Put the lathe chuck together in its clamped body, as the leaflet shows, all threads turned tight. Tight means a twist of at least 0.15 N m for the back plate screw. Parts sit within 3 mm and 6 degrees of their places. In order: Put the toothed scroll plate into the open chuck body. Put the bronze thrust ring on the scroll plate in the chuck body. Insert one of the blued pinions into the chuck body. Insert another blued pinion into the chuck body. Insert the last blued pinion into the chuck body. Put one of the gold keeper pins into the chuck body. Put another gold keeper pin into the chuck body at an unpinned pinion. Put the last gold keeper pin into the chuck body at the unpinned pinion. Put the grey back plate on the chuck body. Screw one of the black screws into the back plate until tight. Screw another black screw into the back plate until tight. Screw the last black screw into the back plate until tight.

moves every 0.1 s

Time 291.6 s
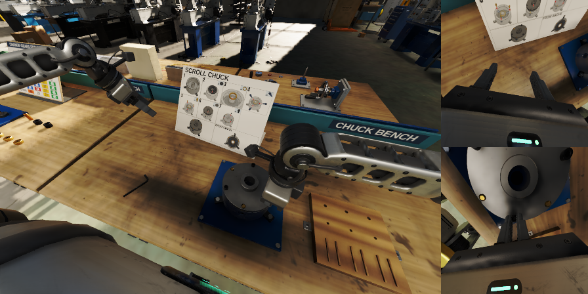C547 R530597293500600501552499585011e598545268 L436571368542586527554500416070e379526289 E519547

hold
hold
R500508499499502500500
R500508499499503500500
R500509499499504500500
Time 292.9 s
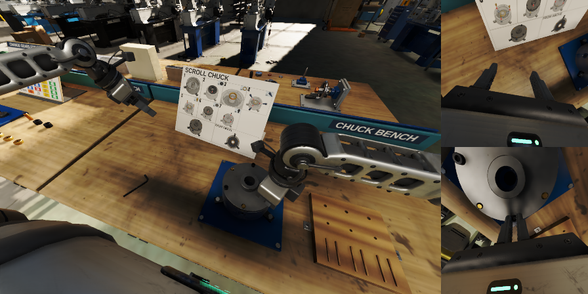C547 R530597293500600501573499569011e598546268 L436571368542586527554500416070e379526289 E519547

R500509499499510500500
R500509499499507500500
hold
hold
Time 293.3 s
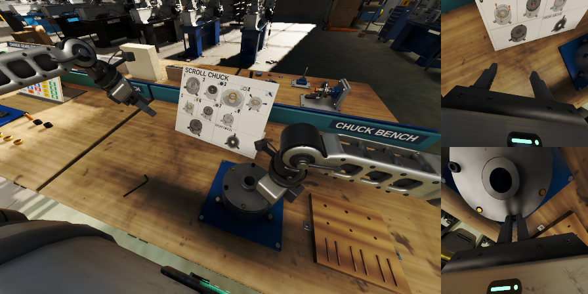C547 R530597293500600501579499561011e598547268 L436571368542586527554500416070e379526289 E519547

hold
R500509499499502500500
R500509499499504500500
R500508499499505500500
R500508499499507500500
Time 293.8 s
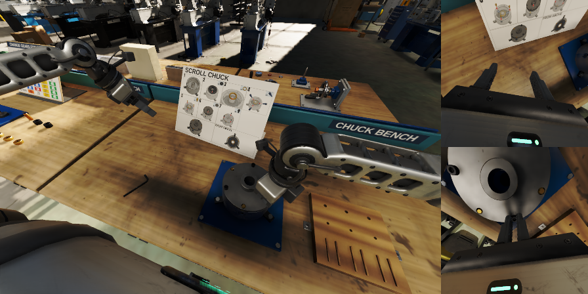C547 R530597293500600501582499557011e598547268 L436571368542586527554500416070e379526289 E519547

R500509499499508500500
R500509499499509500500
R500509499499509500500
R500509499499509500500
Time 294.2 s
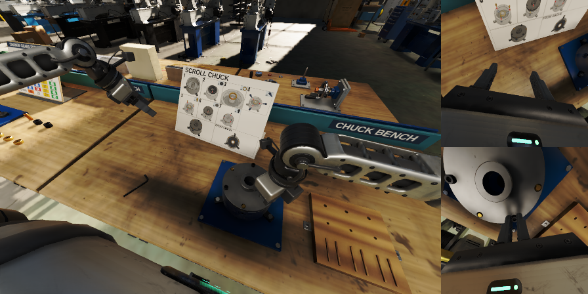C547 R530597293500600501589499546011e598548268 L436571368542586527554500416070e379526289 E519547

R500509499499507500500
R500509499499504500500
R500509499499503500500
R500509499499503500500
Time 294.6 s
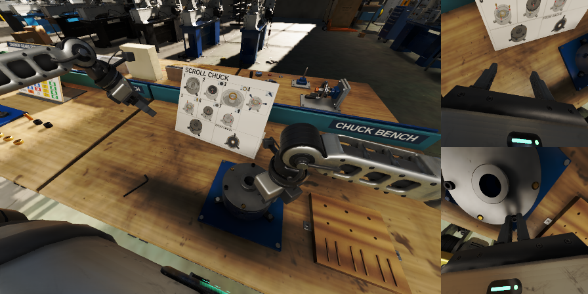C547 R530597293500600501592499539011e598548268 L436571368542586527554500416070e379526289 E519547

R500509499499503500500
R500509499499504500500
R500509499499506500500
R500509499499508500500
